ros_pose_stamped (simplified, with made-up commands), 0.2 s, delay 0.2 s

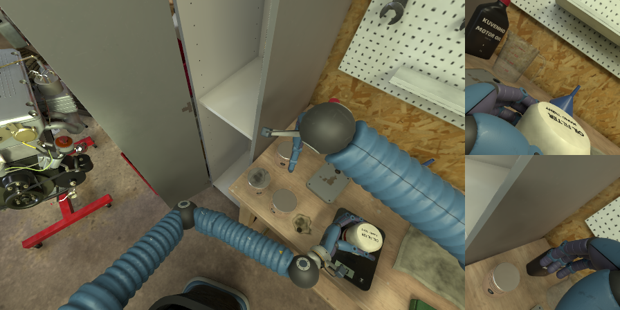R 669 -125 1179, 0 0 -100, 100 0 0, 116, tips 15 -27 139, 23 111 142, 6 111 142, -11 111 137. L 555 -424 960, 28 -95 -16, -96 -27 -5, 87, tips 15 9 144, 23 -92 143, 6 -93 143, -11 -94 138. Camera 309 -63 1677, 48 17 -86, 33 -95 0
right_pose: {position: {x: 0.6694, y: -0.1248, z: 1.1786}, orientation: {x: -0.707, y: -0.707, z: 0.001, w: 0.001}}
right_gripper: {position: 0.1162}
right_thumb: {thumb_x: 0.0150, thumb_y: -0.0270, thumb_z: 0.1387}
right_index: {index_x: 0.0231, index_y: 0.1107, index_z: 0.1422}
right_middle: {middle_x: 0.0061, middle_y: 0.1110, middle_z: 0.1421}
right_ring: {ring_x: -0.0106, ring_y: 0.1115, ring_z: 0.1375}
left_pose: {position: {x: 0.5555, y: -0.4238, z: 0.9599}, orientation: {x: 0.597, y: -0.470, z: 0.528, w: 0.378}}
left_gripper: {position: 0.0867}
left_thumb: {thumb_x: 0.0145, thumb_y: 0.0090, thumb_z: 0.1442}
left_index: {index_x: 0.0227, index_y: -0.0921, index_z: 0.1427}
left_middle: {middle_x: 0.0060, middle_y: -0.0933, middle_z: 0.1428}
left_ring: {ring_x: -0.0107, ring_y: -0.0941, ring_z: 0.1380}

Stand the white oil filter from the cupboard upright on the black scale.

right_pose: {position: {x: 0.6692, y: -0.1250, z: 1.1788}, orientation: {x: -0.707, y: -0.707, z: 0.001, w: 0.000}}
left_pose: {position: {x: 0.5555, y: -0.4237, z: 0.9506}, orientation: {x: 0.598, y: -0.471, z: 0.528, w: 0.377}}
left_gripper: {position: 0.0714}
left_thumb: {thumb_x: 0.0164, thumb_y: -0.0260, thumb_z: 0.1482}
left_index: {index_x: 0.0218, index_y: -0.0663, index_z: 0.1394}
left_middle: {middle_x: 0.0061, middle_y: -0.0754, middle_z: 0.1404}
left_ring: {ring_x: -0.0098, ring_y: -0.0855, ring_z: 0.1378}
